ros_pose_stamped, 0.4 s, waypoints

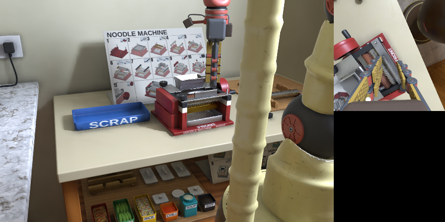R 452 3 167, -1 -1 -100, -91 41 0, 35. Camera -359 430 432, 87 -30 -38, -32 -95 0
pose: {position: {x: 0.4522, y: 0.0026, z: 0.1669}, orientation: {x: 0.542, y: -0.840, z: 0.003, w: 0.007}}
gripper: {position: 0.0348}

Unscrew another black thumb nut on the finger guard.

pose: {position: {x: 0.4516, y: 0.1019, z: 0.1549}, orientation: {x: 0.324, y: -0.946, z: 0.001, w: 0.005}}
